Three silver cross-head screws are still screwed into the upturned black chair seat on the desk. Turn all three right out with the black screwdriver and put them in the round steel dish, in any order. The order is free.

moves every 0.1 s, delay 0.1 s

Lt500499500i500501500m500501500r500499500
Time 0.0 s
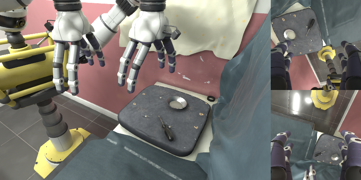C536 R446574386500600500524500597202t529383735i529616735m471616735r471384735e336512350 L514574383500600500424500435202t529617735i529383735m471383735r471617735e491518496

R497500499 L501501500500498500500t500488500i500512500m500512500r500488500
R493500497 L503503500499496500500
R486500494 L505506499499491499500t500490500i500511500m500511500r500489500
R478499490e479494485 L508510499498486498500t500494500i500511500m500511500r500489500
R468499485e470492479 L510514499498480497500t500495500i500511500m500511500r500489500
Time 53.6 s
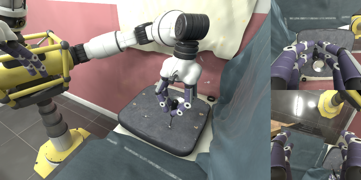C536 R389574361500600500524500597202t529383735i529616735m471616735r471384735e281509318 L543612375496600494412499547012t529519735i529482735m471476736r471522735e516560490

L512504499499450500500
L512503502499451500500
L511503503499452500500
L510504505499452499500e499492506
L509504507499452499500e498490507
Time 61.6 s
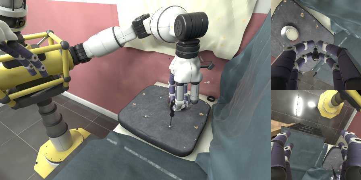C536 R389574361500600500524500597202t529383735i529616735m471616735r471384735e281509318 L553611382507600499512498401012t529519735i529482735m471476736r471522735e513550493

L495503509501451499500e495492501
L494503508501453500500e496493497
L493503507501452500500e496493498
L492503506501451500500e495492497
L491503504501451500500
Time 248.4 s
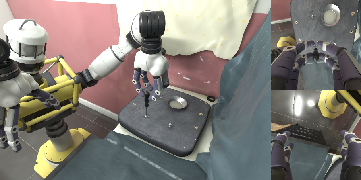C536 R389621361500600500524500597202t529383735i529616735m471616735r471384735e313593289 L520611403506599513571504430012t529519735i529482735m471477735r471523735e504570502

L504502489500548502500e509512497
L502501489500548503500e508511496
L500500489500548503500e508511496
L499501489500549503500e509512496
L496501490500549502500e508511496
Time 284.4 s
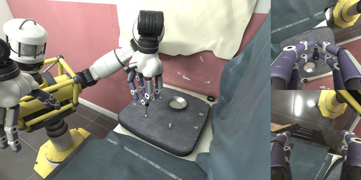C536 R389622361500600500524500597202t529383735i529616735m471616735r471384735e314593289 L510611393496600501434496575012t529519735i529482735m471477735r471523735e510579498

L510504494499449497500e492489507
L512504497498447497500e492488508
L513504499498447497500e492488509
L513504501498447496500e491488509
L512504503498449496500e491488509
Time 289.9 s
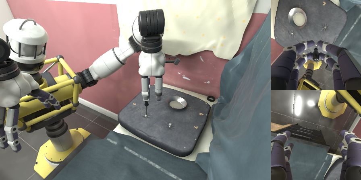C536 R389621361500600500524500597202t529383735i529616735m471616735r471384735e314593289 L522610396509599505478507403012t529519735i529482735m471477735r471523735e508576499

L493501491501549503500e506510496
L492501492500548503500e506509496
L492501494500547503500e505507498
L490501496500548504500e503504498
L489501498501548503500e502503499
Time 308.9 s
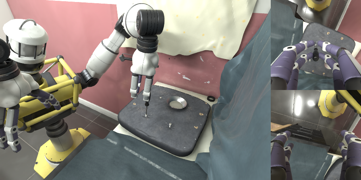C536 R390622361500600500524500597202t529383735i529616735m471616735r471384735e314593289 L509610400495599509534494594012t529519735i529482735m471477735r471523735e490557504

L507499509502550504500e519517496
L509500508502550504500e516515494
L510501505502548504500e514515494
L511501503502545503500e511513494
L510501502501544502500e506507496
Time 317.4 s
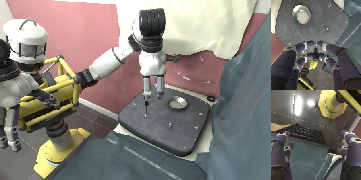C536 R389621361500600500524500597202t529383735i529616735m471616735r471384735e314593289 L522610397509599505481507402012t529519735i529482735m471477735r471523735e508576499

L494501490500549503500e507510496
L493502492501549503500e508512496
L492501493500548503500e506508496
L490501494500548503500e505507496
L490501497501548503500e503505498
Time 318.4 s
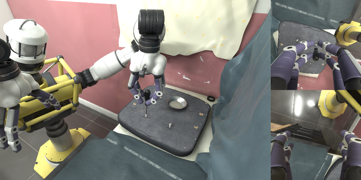C536 R390622361500600500524500597202t529383735i529616735m471616735r471384735e314593289 L512610392498600499412499547012t529519735i529482735m471477736r471523735e511581497

L494501505501535503500e496494503
L496502503500521502500e497494503
L501503500500496500500e497495504
L505504497500475499500e496494504
L508504494500459498500e493491506
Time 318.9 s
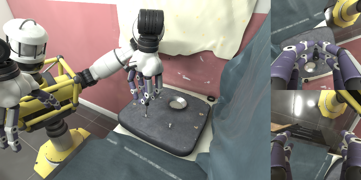C536 R389621361500600500524500597202t529383735i529616735m471616735r471384735e314593289 L511610393496600501432496573012t529519735i529482735m471477735r471523735e509577499

L510504494499451497500e492489506
L511504496498448497500e493489508
L513504498498446497500e491488509
L513503500498447496500e490487509
L512503502498448496500e490488509
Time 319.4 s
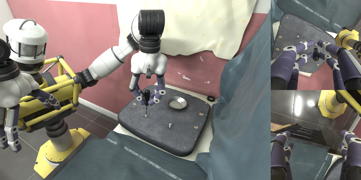C536 R389622361500600500524500597202t529383735i529616735m471616735r471384735e314593289 L516610391502600500401502490012t529519735i529482735m471477735r471523735e503570500

L511503505498448496500e489486509
L510503508498447496500e488485509
L509503509498448495500e488486508
L507503510499448495500e487486506
L505503510499449496500e485485505
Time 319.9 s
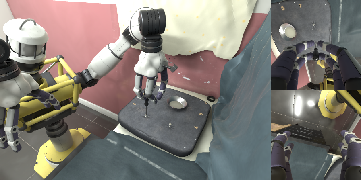C536 R389622361500600500524500597202t529383735i529616735m471616735r471384735e314593289 L521610394507600503445506417012t529519735i529482735m471477735r471523735e497563503

L503503511499448495500e484484504
L501503512499447495500e483484504
L498503512500448495500e482484502
L496503511500447495500e481484501
L494503509500447495500e479483499
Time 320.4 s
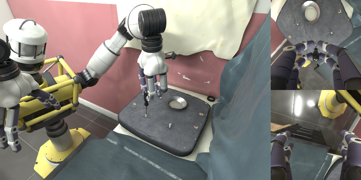C536 R389622361500600500524500597202t529383735i529616735m471616735r471384735e314593289 L522609401508599509537506407012t529519735i529482735m471477735r471523735e488555504

L493503508500449496500e478484498
L491504507500450496500e478484496
L491504505501452496500
L490504503501452496500e486490495
L491504500501453497500e494496497
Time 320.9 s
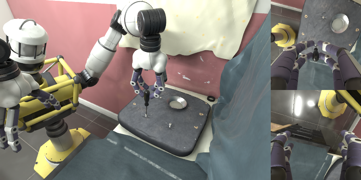C536 R389621361500600500524500597202t529383735i529616735m471616735r471384735e314593289 L517609405503599514597501477012t529519735i529482735m471477735r471523735e477546503

L491504499500453497500e499500498
L491504497501454497500e501502498
L491504495501454497500e502501497
L493504494500455498500e502501498
L494504493500454498500e502502498
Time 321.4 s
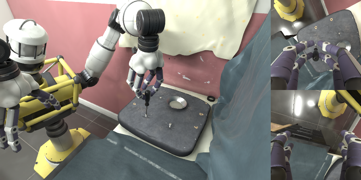C536 R389621361500600500524500597202t529383735i529616735m471616735r471384735e314593289 L511609403497599512574494567012t529519735i529482735m471477735r471523735e475545503

L496504492500455498500e503502498
L497504492500459499500e510506500
L498504493500467499500e519512502
L500504496500480500500e517512502
L500504498e510507500
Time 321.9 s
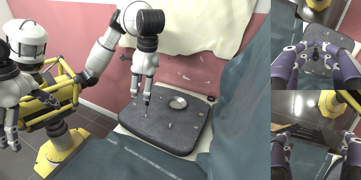C536 R389621361500600500524500597202t529383735i529616735m471616735r471384735e314593289 L509610399494600508517493598012t529519735i529482735m471477735r471523735e478547503

hold
hold
hold
L501502502501511502500e521516500
L502500505501524502500e537528500
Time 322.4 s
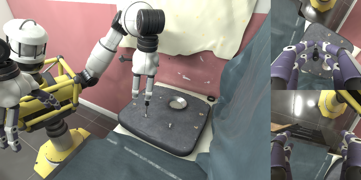C536 R389622361500600500524500597202t529383735i529616735m471616735r471384735e314593289 L508609399494600507512494599012t529519735i529482735m471477735r471523735e483550504

L506500509501537503500e534528499
L505499510501546504500
L507499509502550504500
L509500508502550504500
L509501505502545503500e510510495
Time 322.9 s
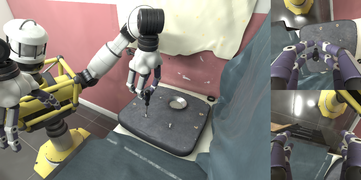C536 R390621361500600500524500597202t529383735i529616735m471616735r471384735e314593289 L511609403496599512574495567012t529519735i529482735m471477735r471523735e495561504

L509501503502542503500e504504496
L508500501502539502500e504505496
L509501500501539502500e505506497
L510501499501542502500e504505498
L510500498501544502500e504504498
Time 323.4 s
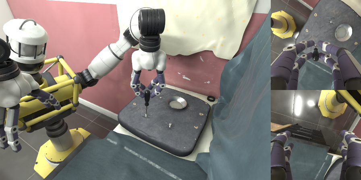C536 R390622361500600500524500597202t529383735i529616735m471616735r471384735e314593289 L516609405501599514600500492012t529519735i529482735m471477735r471523735e499565503

L509500496501545502500e505505498
L509501494501546502500e506507498
L508501492500548502500e507509498
L506501491500548503500e509511498
L504501490500548503500e510512496
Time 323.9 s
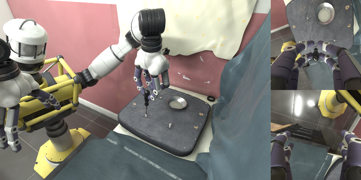C536 R389622361500600500524500597202t529383735i529616735m471616735r471384735e314593289 L522609401508599511549506413012t529519735i529482735m471477735r471523735e504571501

L502501489500548502500e509511496
L500501489500548502500e508511496
L499501489500548503500e508511496
L497501490500548503500e509512496
L494501491500548503500e508511496
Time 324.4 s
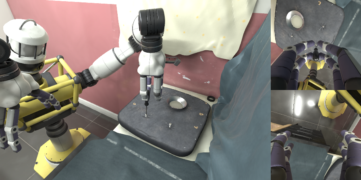C536 R390621361500600500524500597202t529383735i529616735m471616735r471384735e314593289 L522609395508600503459507409012t529519735i529482735m471477735r471523735e509577498

L492501492500548503500e507510496
L491501493500549503500e506509496
L491501495501549503500e504507497
L490501497501549503500e503505497
L489500499501548504500e501502499
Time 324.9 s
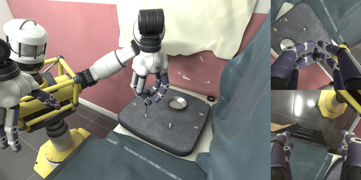C536 R390622361500600500524500597202t529383735i529616735m471616735r471384735e314593289 L518610391504600499405504470012t529519735i529482735m471477736r471523735e511581497

L489500501500548504500e500499501
L490500502500547504500e498497502
L490500505501547503500e496494502
L492500505501542503500e496494503
L494501505500534503500e497494503
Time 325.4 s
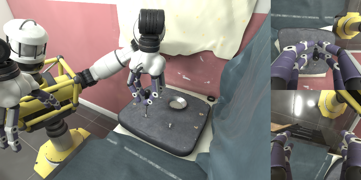C536 R390622361500600500524500597202t529383735i529616735m471616735r471384735e314593289 L512610392497600500418497558012t529519735i529482735m471477735r471523735e511580497

L498502503e497495504
L501504499500492500500e497495504
L505504495500470498500e495493504
L508504494500456497500e493491505
L511504495499449497500e492489507
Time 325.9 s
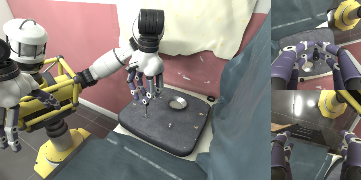C536 R389622361500600500524500597202t529383735i529616735m471616735r471384735e314593289 L511610393496600501425497567012t529519735i529482735m471477735r471523735e508576499

L512504496498448497500e492488509
L512504499498447497500e491487509
L512503501498448496500e491488509
L512503503498449496500e490488508
L511503505498447496500e489487509
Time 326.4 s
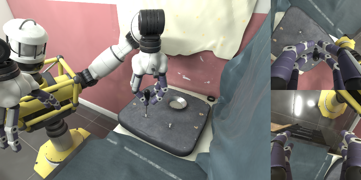C536 R389622361500600500524500597202t529383735i529616735m471616735r471384735e314593289 L517610391503600500403503477012t529519735i529482735m471477735r471523735e503569501

L510503507498447496500e488486508
L509503509498447495500e487485508
L507503510499448495500e486485507
L505503511499448496500e485485505
L503503512499448496500e484485504
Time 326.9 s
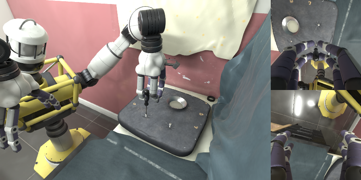C536 R389622361500600500524500597202t529383735i529616735m471616735r471384735e314593289 L522610396508600505475507404012t529519735i529482735m471477735r471523735e493559503

L500503512499448495500e482484504
L498503511500448495500e481484502
L496503511500448495500e480484500
L494503509500448495500e479484498
L492503508500448496500e478483497
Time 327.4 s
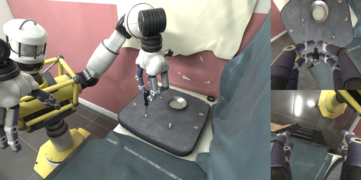C536 R389622361500600500524500597202t529383735i529616735m471616735r471384735e314593289 L521609402507599511558505419012t529519735i529482735m471477735r471523735e485553504

L491504506501450496500e478484495
L491504504501454496500e481487495
L491504502501455496500e489493497
L491504500501454497500e496498498
L491504499500454497500e500500499
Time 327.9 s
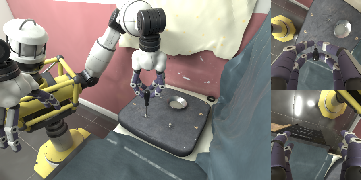C536 R389622361500600500524500597202t529383735i529616735m471616735r471384735e314593289 L516609405501599514600499497012t529519735i529482735m471477735r471523735e476545503

L491504497500454497500e501501499
L491504495501453497500e502501498
L493504494501454498500e502501497
L494504493500455498500e502502498
L496504492500455498500e504503499
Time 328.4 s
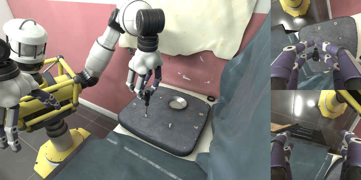C536 R389621361500600500524500597202t529383735i529616735m471616735r471384735e314593289 L510609403496599512567494574012t529519735i529482735m471477735r471523735e475545503

L497504492500460499500e511507500
L498504493500469499500e519512502
L500504496500481500500e516511502
Le509506500
hold
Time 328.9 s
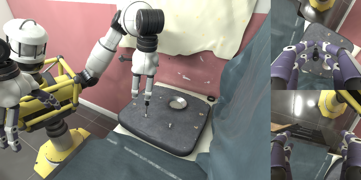C536 R389622361500600500524500597202t529383735i529616735m471616735r471384735e314593289 L509609399494600507509493599012t529519735i529482735m471477735r471523735e480548503

hold
hold
L501502502501511502500e521516500
L502500505501524502500e537529500
L506500509501538503500e535529499
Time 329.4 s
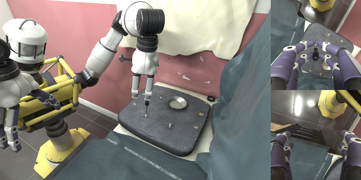C536 R389621361500600500524500597202t529383735i529616735m471616735r471384735e314593289 L508609399494600508516493598012t529519735i529482735m471477735r471523735e483550504

L505499510501547504500e524521497
L507499509502550504500
L509500507502548504500
L510501505502548504500
L510500504502547503500e510511495
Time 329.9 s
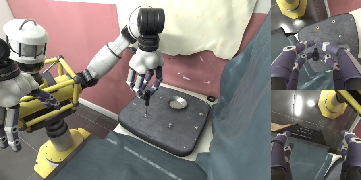C536 R390622361500600500524500597202t529383735i529616735m471616735r471384735e314593289 L512609404497599513584496554012t529519735i529482735m471477735r471523735e496562504

L510500502501544502500e503503497
L510500500501544502500e501501498
L511501498501545502500e502502498
L510501496501544502500e503504498
L508500495501545502500e505506498
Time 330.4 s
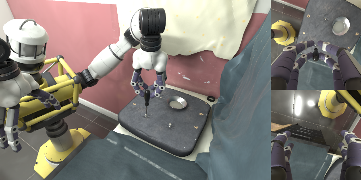C536 R390621361500600500524500597202t529383735i529616735m471616735r471384735e314593289 L518609404503599514595502469012t529519735i529482735m471477735r471523735e500566502

L508501494500546502500e507508498
L507501492500548502500e508509498
L505501490500548502500e509511497
L503501489501548502500e509511496
L502501489501548503500e508511497
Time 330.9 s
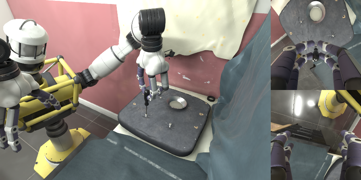C536 R390621361500600500524500597202t529383735i529616735m471616735r471384735e314593289 L522609400509599509534506406012t529519735i529482735m471477735r471523735e504571501

L500501489500548503500
L497501490500548503500
L496501490500549503500
L494501491500548503500e507510496
L492501492500548503500e505507497
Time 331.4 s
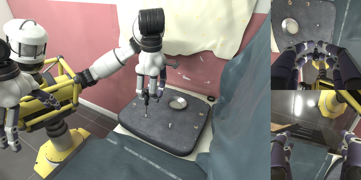C536 R390622361500600500524500597202t529383735i529616735m471616735r471384735e314593289 L521609394508600502437506423012t529519735i529482735m471477735r471523735e510579497

L490501494500548503500e504506497
L490501496501548503500e503505498
L490500498501549504500e502504498
L489500500501548504500e501502500
L490500502500547503500e500499500
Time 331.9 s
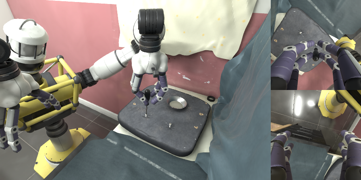C536 R390622361500600500524500597202t529383735i529616735m471616735r471384735e314593289 L516610391502600499400502496012t529519735i529482735m471477735r471523735e511581496

L490500503500547503500e497495503
L491500505501545503500e496494503
L493500505501538503500e496494502
L495501505501529503500e496494503
L499503501500506501500e496494504
